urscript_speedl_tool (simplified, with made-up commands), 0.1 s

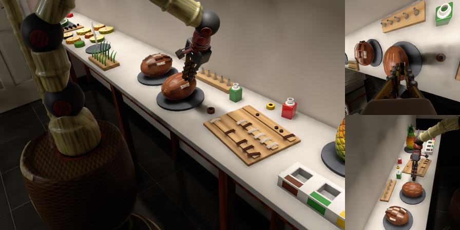R 14 518 1048, -25 86 45, 48 51 -71, 11. Base. Camera 1510, -6 55 83, 99 11 0

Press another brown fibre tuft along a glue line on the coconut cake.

speedl(in_tool([-0.026, -0.051, 0.072, 0.10, -0.04, 0.04]), a=5)
rq_move(238)
set_base([0.000, 0.000, 0.00])
